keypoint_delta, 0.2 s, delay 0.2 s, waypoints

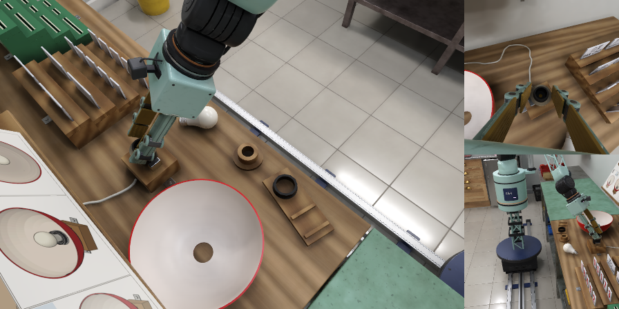R -230 553 358, -58 81 -12, -21 0 98, 55. Camera 670, -6 86 50, 100 7 0

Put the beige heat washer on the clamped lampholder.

R500500502503499483496501513
